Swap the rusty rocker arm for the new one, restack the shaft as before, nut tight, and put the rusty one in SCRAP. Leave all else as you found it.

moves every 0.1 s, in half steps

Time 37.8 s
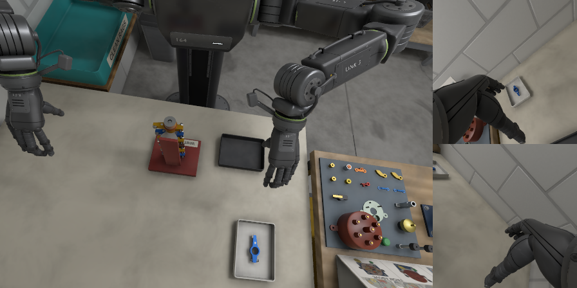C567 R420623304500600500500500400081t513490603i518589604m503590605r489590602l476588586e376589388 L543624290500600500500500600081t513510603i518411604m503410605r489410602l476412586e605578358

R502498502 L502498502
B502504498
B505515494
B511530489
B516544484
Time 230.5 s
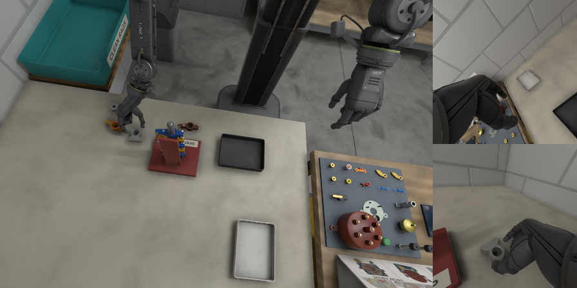C567 R447678336521587455409500458028t512511605i512567605m505536562r492534555l483533550e467587418 L573597310500600500511500599026t512487605i513435605m505463562r491466556l482467550e645524350

R504534488
R504524498
R502512502
hold
Rt500503500i500497500
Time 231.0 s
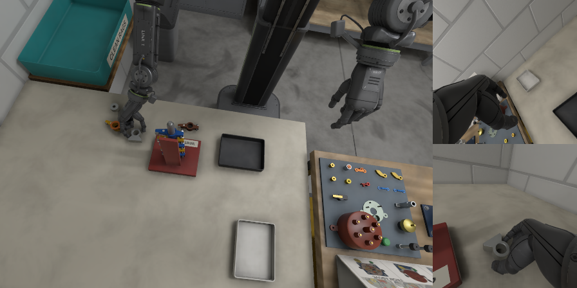C567 R447683334522587455410500456028t512511605i512567605m505536562r492534555l483533550e471593416 L573597310500600500511500599026t512487605i513435605m505463562r491466556l482467550e645524350

Rt500509500i500491500
Rt500512500i500488500
Rt500512500i500488500
Rt501503499i501495499
Rt501510497i502488496m500500498r500500498l500500498
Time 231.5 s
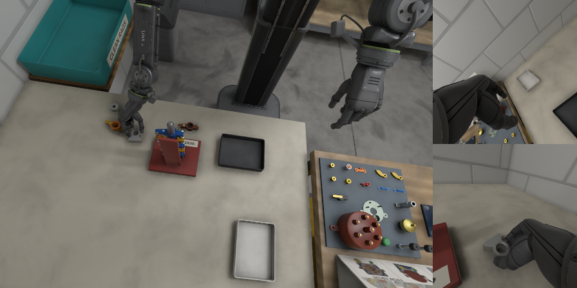C567 R447683334522587455410500457017t512518605i512559606m505536562r492534555l483533550e471593416 L573597310500600500511500599026t512487605i513435605m505463562r491466556l482467550e645524350

Rt502517495i503482494m500500497
Rt502519494i503482494r500500497l500500498
R502496502t502521494i502481494m500500497l500500498
R502482502i502481494m500500497r500500498
R504466502r500500498l500500498
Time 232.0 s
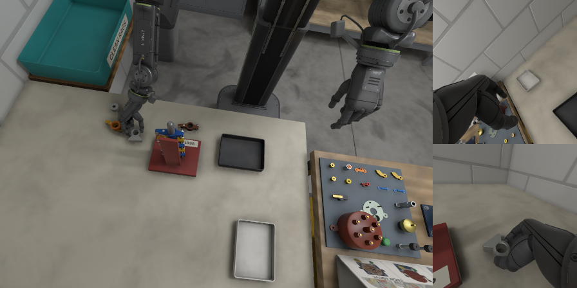C567 R447682334522587455410500457015t512520604i512558605m505536557r492534552l482533547e471593417 L573597310500600500511500599026t512487605i513435605m505463562r491466556l482467550e645524350

R506438500498500500500m500500497r500500498
R508412498
R518388497m500500498r499500498l500501498
R528374495498502500500
R538368491496504498500m500501498r500500498
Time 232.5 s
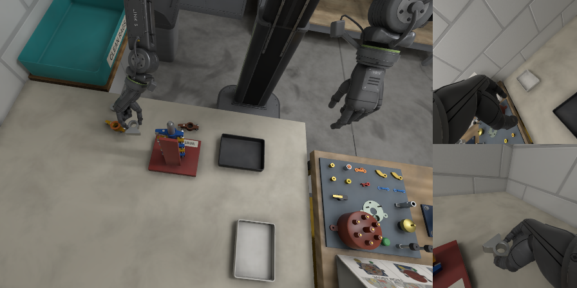C567 R450664333521586454410499457015t512520604i512558605m505536554r491534549l482534544e463581421 L573597310500600500511500599026t512487605i513435605m505463562r491466556l482467550e645524350

R542364490
R544364488496504498500r500501499l500501499
R544364488496504498500
R547364486
R547362486496502498500
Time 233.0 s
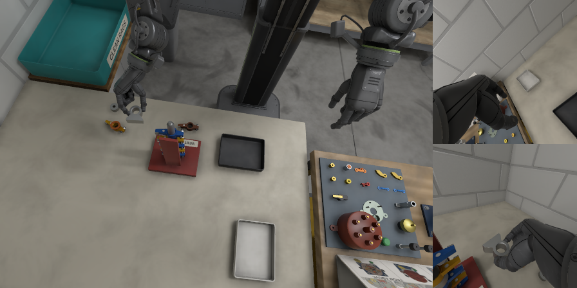C567 R458637330521585451408500460015t512520604i512558605m505537553r492535548l482535543e459567427 L573597310500600500511500599026t512487605i513435605m505463562r491466556l482467550e645524350

R549364486496502498500r500501499
R551368482494504498500
R565388470494504498500
R582414457494504498500e506510456
R594460445496504498500e513532430
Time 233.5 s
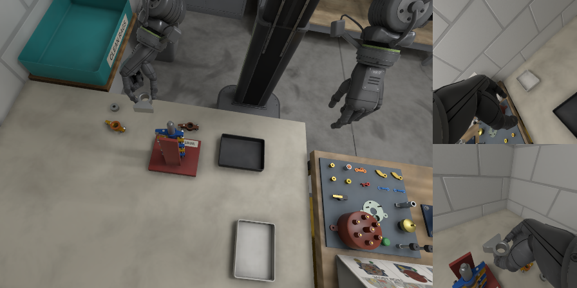C567 R468616326520583449407499463015t512520604i512558605m505537553r492536547l482535543e458562427 L573597310500600500511500599026t512487605i513435605m505463562r491466556l482467550e645524350

R594496441496504498500
R578518449496504498500
R557522464
R533516481
R518508493
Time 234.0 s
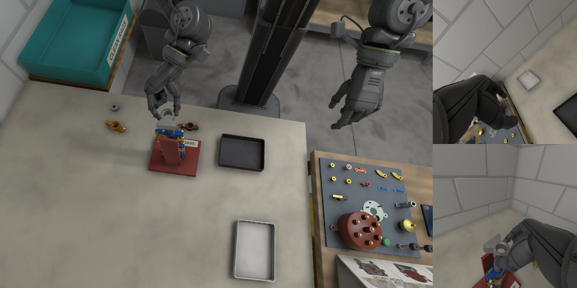C567 R482618316520582446406500465015t512520604i512558605m505537553r492536547l482535543e461570415 L573597310500600500511500599026t512487605i513435605m505463562r491466556l482467550e645524350

hold
hold
hold
hold
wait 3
R504508502498508500500
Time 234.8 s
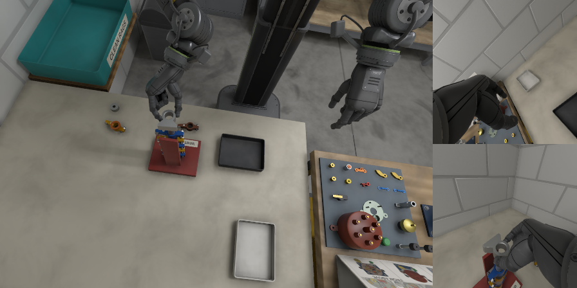C567 R483618316520582446406500465015t512520604i512558605m505537553r492536547l482535543e462570414 L573597310500600500511500599026t512487605i513435605m505463562r491466556l482467550e645524350

R506520502496514500500
R506534502496514498500
R504540502
R502544502
R502544502
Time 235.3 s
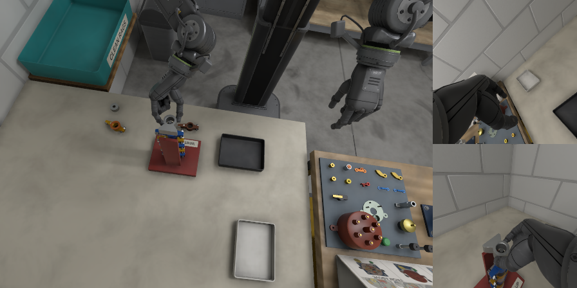C567 R483624315517581444404500471015t512520604i512558605m505537553r492536547l482535543e463574412 L573597310500600500511500599026t512487605i513435605m505463562r491466556l482467550e645524350

R502544502
R502544502
R504540502
R502532502t501515496i502486496
R502520502t501505499i501495499
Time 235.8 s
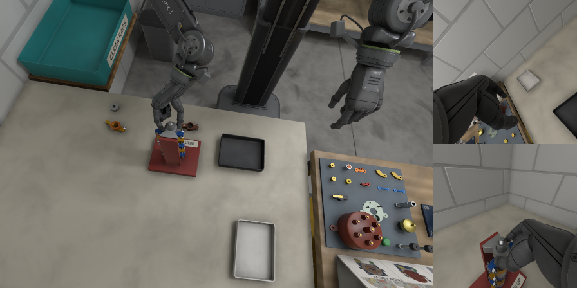C567 R483632315517581444404500471015t512520604i512558605m505537553r492536547l482535543e465578412 L573597310500600500511500599026t512487605i513435605m505463562r491466556l482467550e645524350

Rt500499500i500501500
Rt500499500i500501500
Rt500498500i500502500
Rt500498500i500502500
Rt500494500i500505500m500500501r500500501l500499501
Rt500494500i500507500m500499505r500498503l500500502
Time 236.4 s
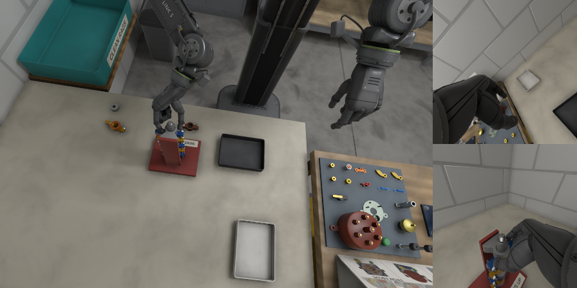C567 R483634315517581444404500471021t512516604i512562605m505537553r492536547l482535543e465578411 L573597310500600500511500599026t512487605i513435605m505463562r491466556l482467550e645524350

Rm500500505r500499505l500499503
Rt501498500m500500505r500499503
Rm500500505r500500502l501498503
Rr500500502l501499503
Rm500500503l501499503
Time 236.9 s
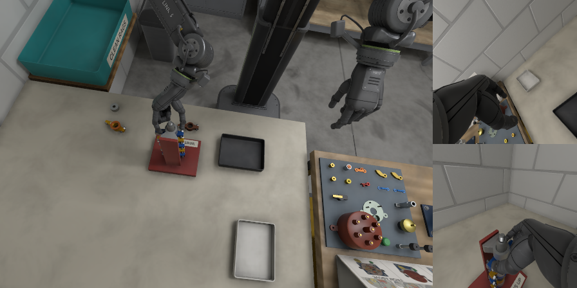C567 R483634315517581444404500471028t513511604i512568605m505537560r492534552l482533547e465578411 L573597310500600500511500599026t512487605i513435605m505463562r491466556l482467550e645524350

Rr500500502
Rr500500502
Rl500500501
hold
Rr500500501
hold
R500490508500500502500
R497476518
R487472536
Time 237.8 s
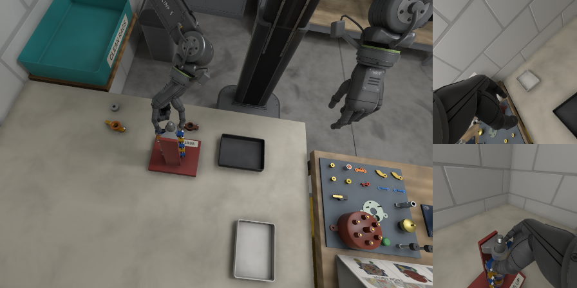C567 R483632317517581444404500471028t513511604i512568605m505537562r492534555l482533550e464578412 L573597310500600500511500599026t512487605i513435605m505463562r491466556l482467550e645524350

R470478551
R448502560502498502500i501499500
R426536559504496502500
R412564555506494502500i500499500
R404580550506494502500
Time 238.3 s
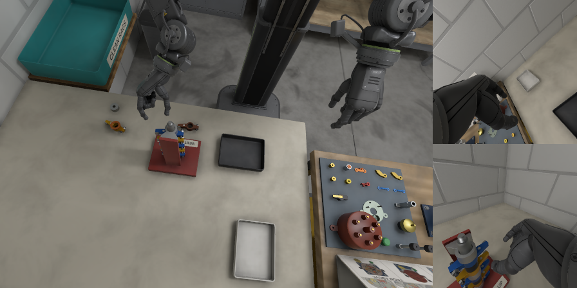C567 R472635326517582445405499470028t513511604i513567605m505537562r492534555l482533550e460572422 L573597310500600500511500599026t512487605i513435605m505463562r491466556l482467550e645524350

R400586548506494502500t500501500
R400586550506494502500e497498516
R398586550506494502500
R398584550506494502500
R400586550506494502500t500501500i500499500
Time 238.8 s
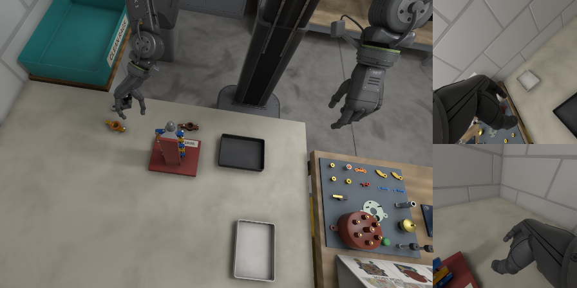C567 R452653336518584449406500465027t513512604i512567605m505537562r492534555l482533550e460572426 L573597310500600500511500599026t512487605i513435605m505463562r491466556l482467550e645524350

R400586550506494502500
R402584548506494502500t500503500i501497500
R406580547506494504500t500501500i500499500
R420570541e528568495
R439554534504498502500i500501500e528562499
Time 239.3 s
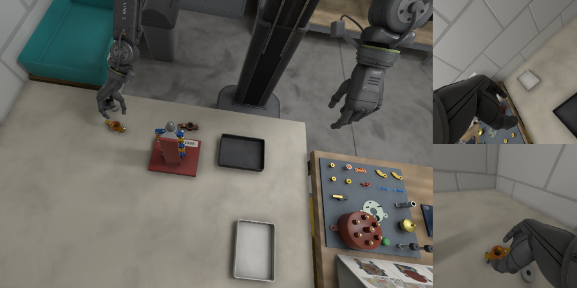C567 R431671345520586453408500461025t513513604i513565605m505537562r492534555l482533550e463581425 L573597310500600500511500599026t512487605i513435605m505463562r491466556l482467550e645524350

R461534525
R479518515
R492506508500500502500
R498502504
hold
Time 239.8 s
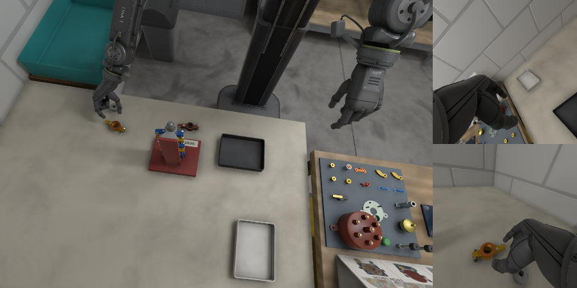C567 R427675348520587454408500460025t513513604i513566605m505537562r492534555l482533550e466587425 L573597310500600500511500599026t512487605i513435605m505463562r491466556l482467550e645524350

hold
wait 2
R509504484500502500500
R513512468500504500500
R518524459500506500500
R517532463
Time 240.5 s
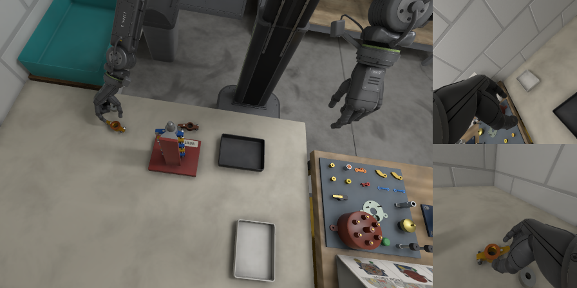C567 R427676345519587454408500461025t513513604i513566605m505537562r492534555l482533550e467589421 L573597310500600500511500599026t512487605i513435605m505463562r491466556l482467550e645524350

R513536474
R508534488
R504524496
hold
hold
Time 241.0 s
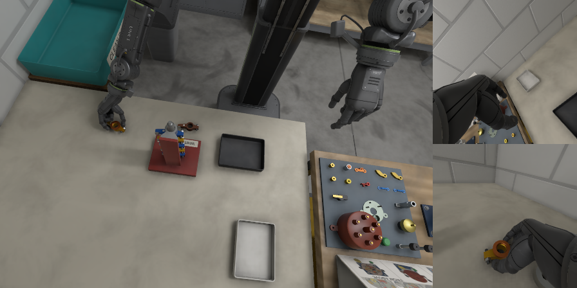C567 R429683340519587454407500463025t513513604i513566605m505537562r492534555l482533550e473596416 L573597310500600500511500599026t512487605i513435605m505463562r491466556l482467550e645524350

Rt500503500i500497500
Rt500508500i500492500
Rt500512500i500488500
Rt500511500i500489500
Rt500503499i500497499
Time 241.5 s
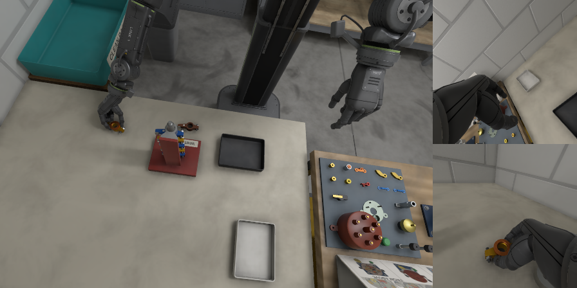C567 R429684340518587454407500463014t513520605i513558606m505537562r492534555l482533550e473596416 L573597310500600500511500599026t512487605i513435605m505463562r491466556l482467550e645524350

Rt500508497i501492497m500500498r500500498l500500498
Rt501514496i502486496m500500497
Ri502487496r500500497l501500498
R504494502t502514496i502486496m500500497l501500498
R502482502t502514496r500500498
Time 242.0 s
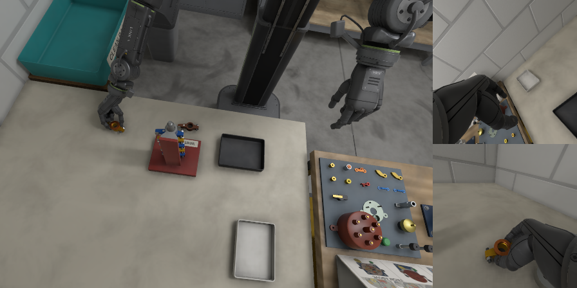C567 R429684340518587454407500463013t512521604i513557605m505537559r492534553l483533548e473596416 L573597310500600500511500599026t512487605i513435605m505463562r491466556l482467550e645524350

R504462502m500500497r500500498l500500498
R508434500r500500498l500500498
R520410499500498500500
R542394496500492500500m500500498r500500498l500500498
R564386492500488500500
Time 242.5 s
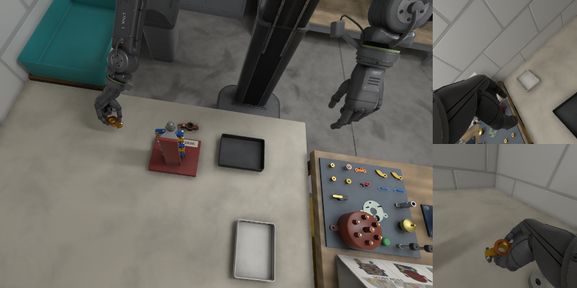C567 R431671339518587454407499462013t513521604i513557605m505537556r492534550l482533545e465584421 L573597310500600500511500599026t512487605i513435605m505463562r491466556l482467550e645524350

R582384491500484500500
R591384487500482500500t501514496m500501498r500501498l500501499
R595384486502480500500
R593384483502480500500
R593384483500480498500
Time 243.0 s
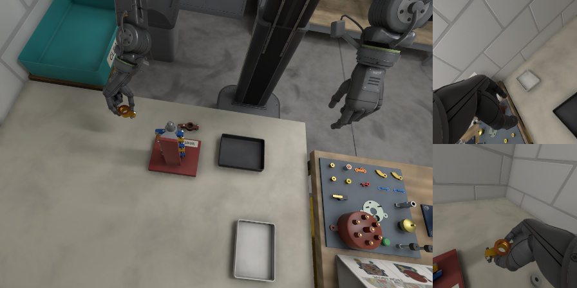C567 R448649336522587457412499452013t513521604i513557605m505538553r492535548l482534543e459568428 L573597310500600500511500599026t512487605i513435605m505463562r491466556l482467550e645524350

R593384483500480498500
R595384482500480498500r499501499l500501499
R597386478500480500500
R597396462500480500500
R598412446500480500500
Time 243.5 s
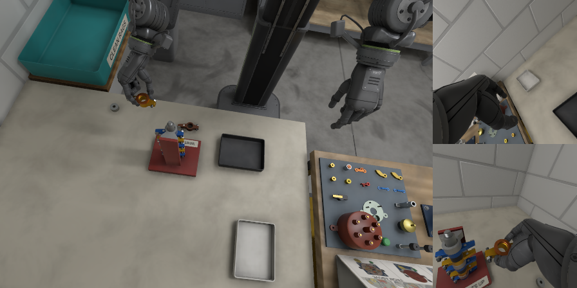C567 R466627332528587460419499442013t513521604i513557605m505538553r491535547l482535543e457560432 L573597310500600500511500599026t512487605i513435605m505463562r491466556l482467550e645524350

R595434425500480500500e506522440
R587456415500480500500
R567476422500484500500
R548488442
R527494467500494500500
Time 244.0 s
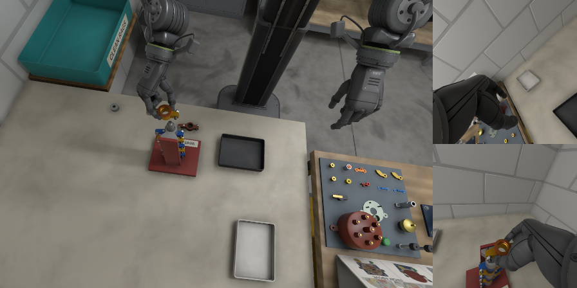C567 R481618317533588464426500432013t513521604i513557605m505538553r491535547l482535542e459565419 L573597310500600500511500599026t512487605i513435605m505463562r491466556l482467550e645524350

R515496485
hold
hold
hold
R504498500
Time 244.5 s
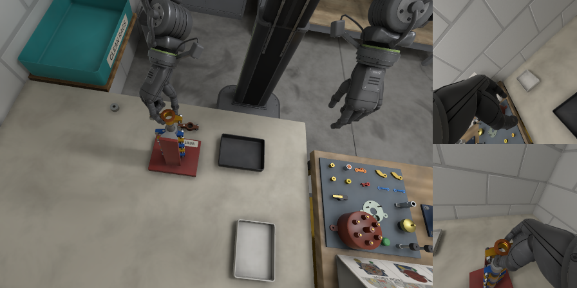C567 R483618315533588465427500431013t513521604i513557605m505538553r491535547l482535542e460566417 L573597310500600500511500599026t512487605i513435605m505463562r491466556l482467550e645524350

hold
hold
hold
R504512502500502502500
R504528502502504502500
R506542502
